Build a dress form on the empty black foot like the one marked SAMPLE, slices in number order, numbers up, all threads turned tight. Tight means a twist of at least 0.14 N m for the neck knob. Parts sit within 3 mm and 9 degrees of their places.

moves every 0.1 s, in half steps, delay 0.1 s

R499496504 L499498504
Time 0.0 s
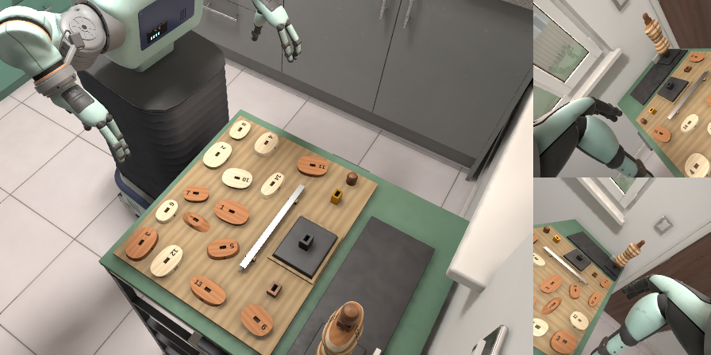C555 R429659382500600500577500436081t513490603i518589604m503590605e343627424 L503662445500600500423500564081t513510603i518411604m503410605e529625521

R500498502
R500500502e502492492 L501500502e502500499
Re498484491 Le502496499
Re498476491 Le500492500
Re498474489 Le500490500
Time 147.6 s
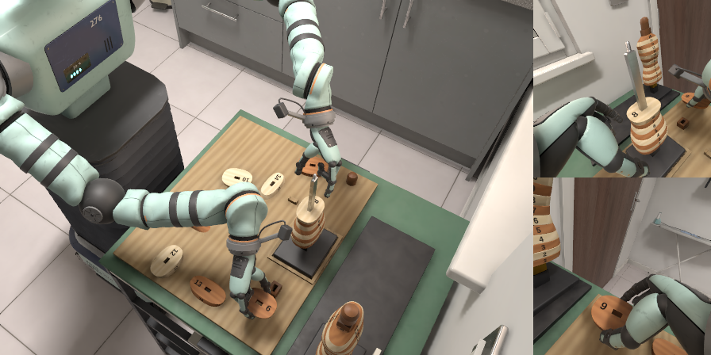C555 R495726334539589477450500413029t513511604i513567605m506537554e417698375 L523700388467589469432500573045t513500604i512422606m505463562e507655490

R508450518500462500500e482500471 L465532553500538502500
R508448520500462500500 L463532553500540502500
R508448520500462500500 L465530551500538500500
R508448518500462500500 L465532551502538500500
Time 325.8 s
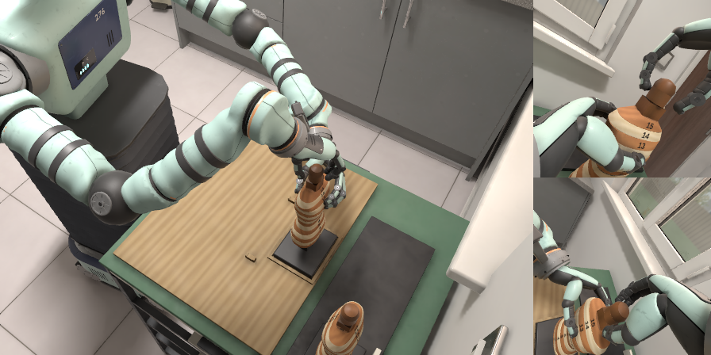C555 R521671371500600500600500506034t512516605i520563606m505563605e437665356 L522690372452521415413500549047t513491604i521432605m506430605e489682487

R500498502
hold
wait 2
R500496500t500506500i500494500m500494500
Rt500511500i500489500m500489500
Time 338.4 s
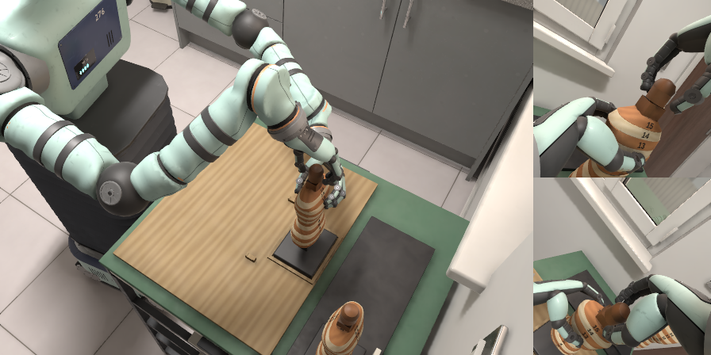C555 R521671372499600500594500466035t513516604i520563606m506563605e439664359 L522690372452521415413500549047t513491604i521432605m506430605e489682487

R498496500500418498500
R498496500502438499500
R498496501502466499500
hold
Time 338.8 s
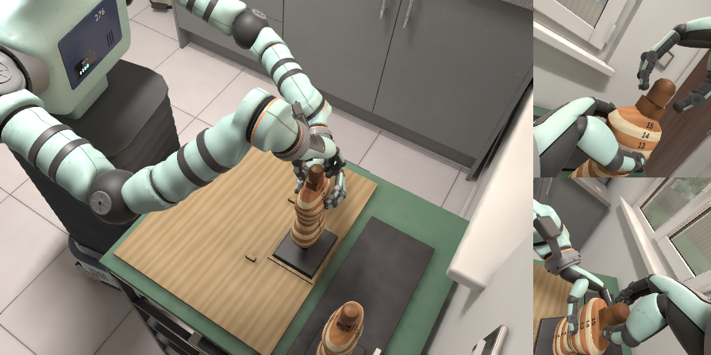C555 R521671372500600500596500527035t513516604i520563606m506563605e437664356 L522690372452521415413500549047t514491604i521432605m506430605e489682487

hold
hold
hold
R500498500
hold
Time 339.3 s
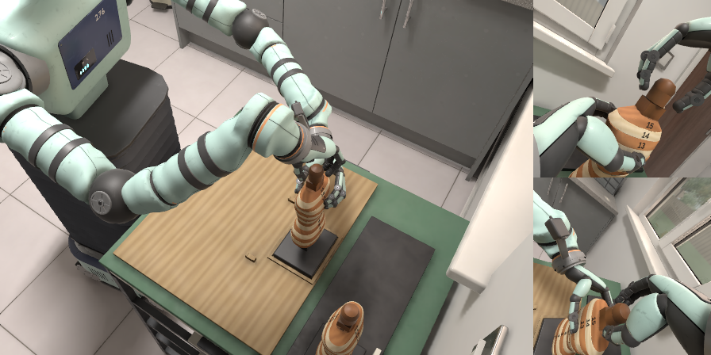C555 R521671372500600500595500531035t513516604i520563606m506563605e437664356 L522690372452521415413500549047t514491604i521432605m506430605e489682487

hold
hold
R500496500t500505501i500494500m500494500
Rt500511501i500489500m500489500
R500498500500502500500t500505499i500497499m499497499
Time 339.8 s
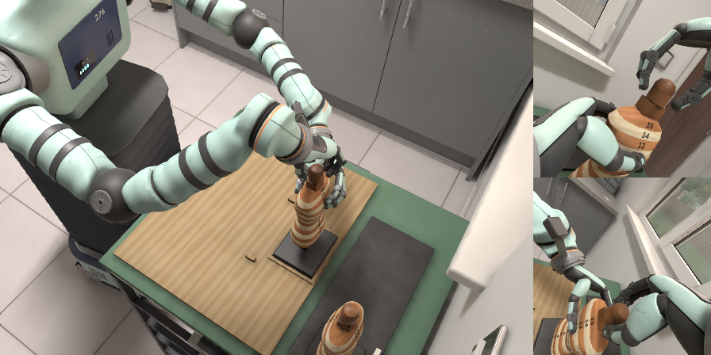C555 R521671371500600500595500531030t513518605i520560606m506560606e437664357 L522690372452521415413500549047t514491604i521432605m506430605e489682487

Rt501516496i499491498m499492497
R498498501500502500500t503526490i498487496m499488495 Lt498482497
R498496501500502500500t503531487i498483495m499485494
R498496501500502500500t503530487i498484494
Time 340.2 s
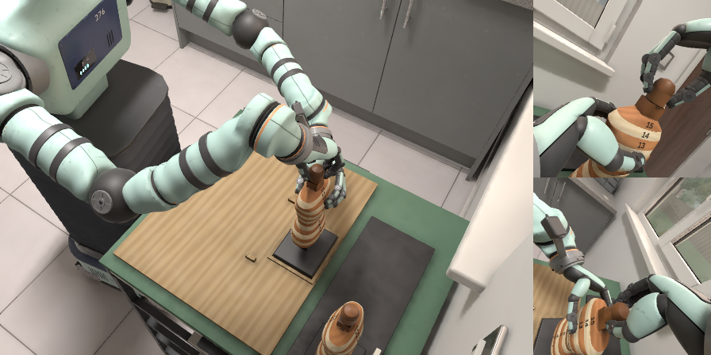C555 R522671371500600500595500530018t513524604i519555605m505554604e437664357 L522690372452521415413500549047t514491604i521432605m506430605e489682487

Rt503531486i498483494m500486494
Lt498483498
Rt503529487i498484494
Rt502528488i498485494m500487494
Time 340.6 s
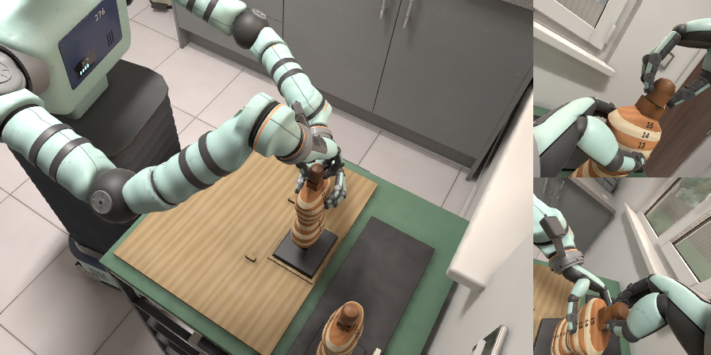C555 R522671371500600500596500529017t513524604i520554605m505554604e437664356 L522690372452521415413500549047t514491604i521432605m506430605e489682487

Rt502526489i498486495m499488495
R498496501500502500500t501524491i497487496m499489496
R498496501500510500500t501523491i497488496m499490496
R498496501500518500500t501522492m500490496
R498496501500522500500t502521492i498488496
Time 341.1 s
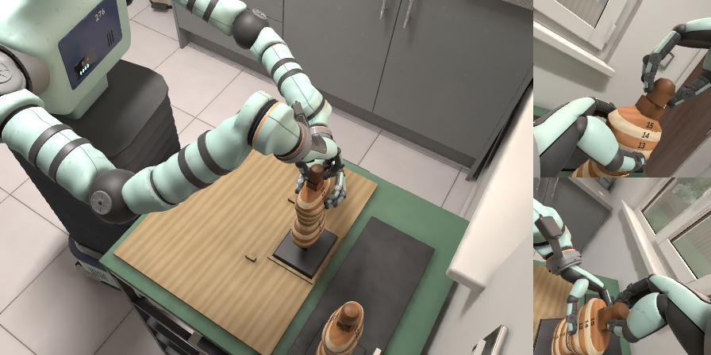C555 R521671371500600500597499524018t512524604i520555605m504554605e437664356 L522691372452521415413500549047t514491604i521432605m506430605e489682487

R498496501500522500500t503521493
R498496501500522500500t504520493i498489497m500490496
R500496500500524500500
R500496500500524500500
